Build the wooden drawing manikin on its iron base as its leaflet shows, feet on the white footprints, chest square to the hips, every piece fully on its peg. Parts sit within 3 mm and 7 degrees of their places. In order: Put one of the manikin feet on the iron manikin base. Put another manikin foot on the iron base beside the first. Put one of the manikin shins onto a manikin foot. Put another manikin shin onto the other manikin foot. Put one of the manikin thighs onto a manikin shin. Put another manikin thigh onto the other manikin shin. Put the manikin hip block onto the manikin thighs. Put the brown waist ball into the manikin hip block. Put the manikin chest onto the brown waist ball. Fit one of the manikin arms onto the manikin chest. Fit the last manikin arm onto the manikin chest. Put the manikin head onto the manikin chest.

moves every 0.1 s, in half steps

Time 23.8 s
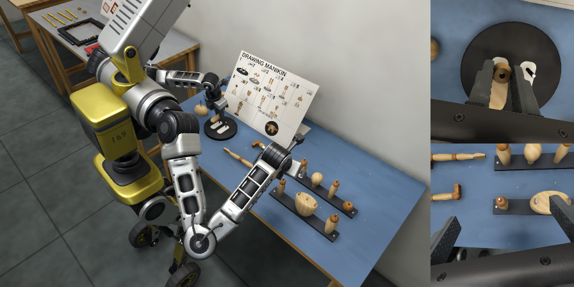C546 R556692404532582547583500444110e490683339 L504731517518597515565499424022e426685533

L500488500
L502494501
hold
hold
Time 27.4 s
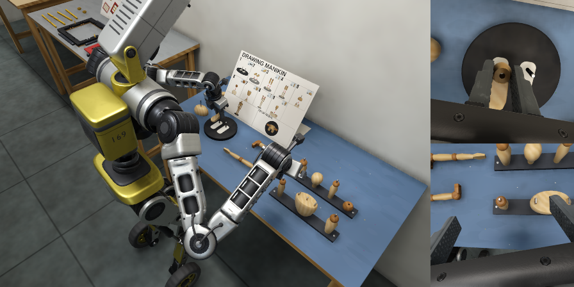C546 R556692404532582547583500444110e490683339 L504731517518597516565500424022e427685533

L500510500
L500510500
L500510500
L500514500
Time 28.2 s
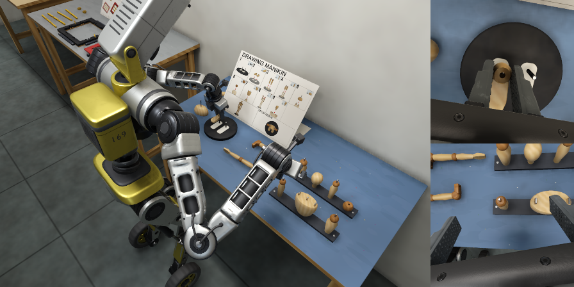C546 R556692404532582547583500444110e490683339 L504732517518597516565500424022e427686532

hold
hold
L500492500
L500486500
L499486502
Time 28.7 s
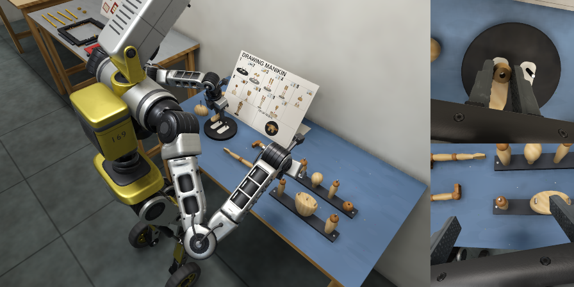C546 R556692404532582547583500444110e490683339 L504730517518597516565500424022e427685533

L499490502
L500494500
hold
hold
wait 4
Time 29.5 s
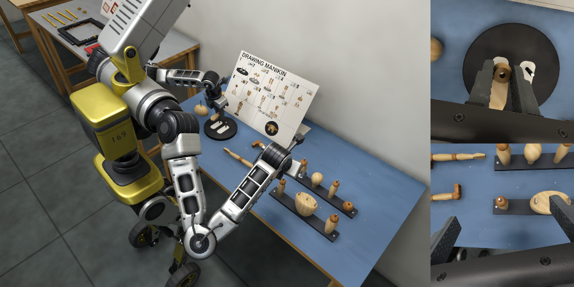C546 R556692404532582547583500444110e490683339 L504729517518597516565500424022e427685533

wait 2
L500504500501500498500
L500506500502500497500
L499506502502500497500
L499506502
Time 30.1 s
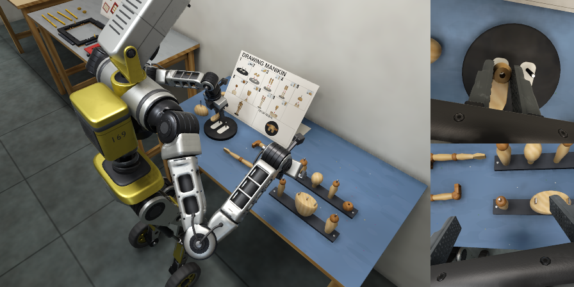C546 R556692404532582547583500444110e490683339 L504730517519597517565500424022e426685533

L500510500
L500512500
L500510500
L500510500
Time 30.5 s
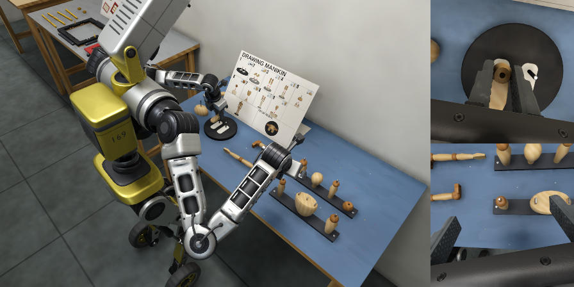C546 R556692404532582547583500444110e490683339 L504732517519597517565500424022e426686533

L500500500
hold
hold
hold
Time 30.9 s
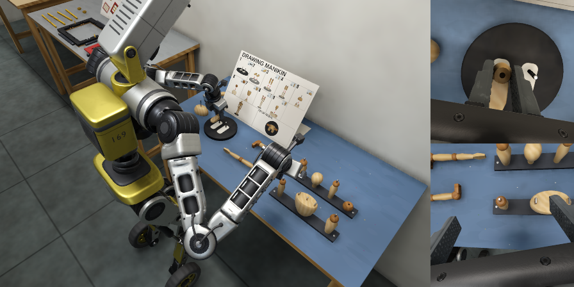C546 R556692404532582547583500444110e490683339 L504732517519597517565500424022e425686533

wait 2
L500492500
L500486500
L501486498
L501490498
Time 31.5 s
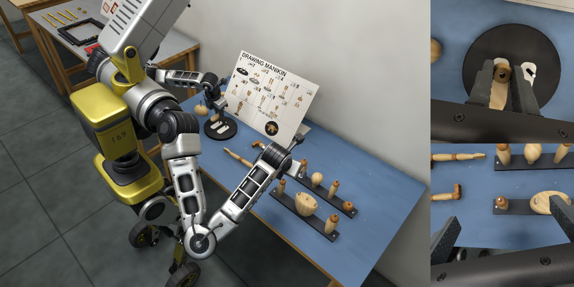C546 R556692404532582547583500444110e490683339 L504730517520597517565500424022e426685533

hold
hold
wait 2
L498504499501500498500
L497506498
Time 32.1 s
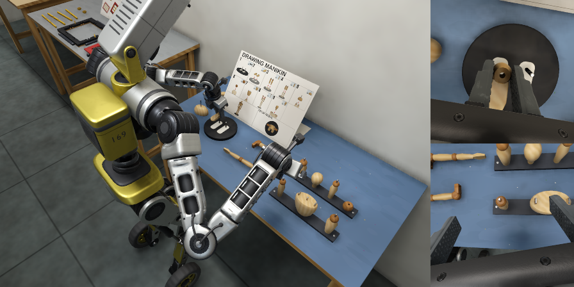C546 R556692404532582547583500444110e490683339 L504730517520596517565500424022e426685533

L498506499501500498500
L500506500
L499508502
L499510502
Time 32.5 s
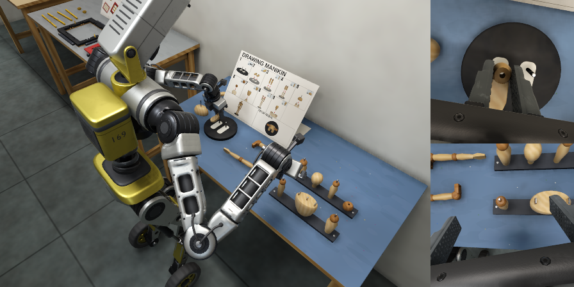C546 R556692404532582547583500444110e490683339 L503731516521596518565500424022e425686533

L500512500
L500512500
L500510500
L498510499
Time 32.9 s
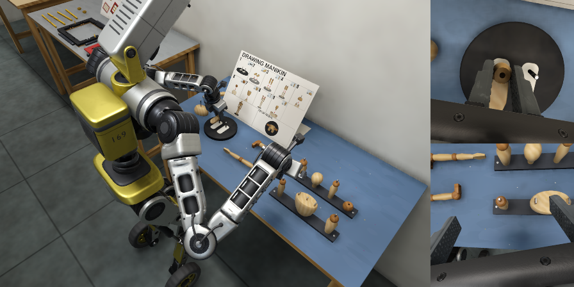C546 R556692404532582547583500444110e490683339 L503734517521596518565500424022e425686532

L498512499
L500512500
L500510500
L500510500
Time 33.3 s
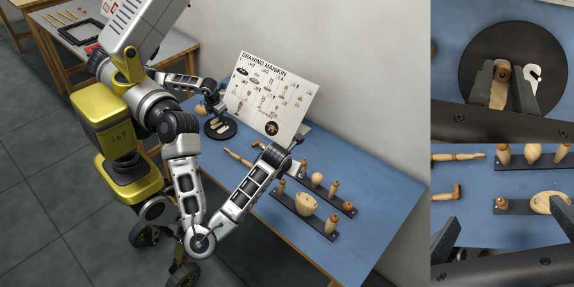C546 R556692404532582547583500444110e490683339 L503736516521596518565500424022e424687532

L500510500
L500510500
L500510500
L500510500
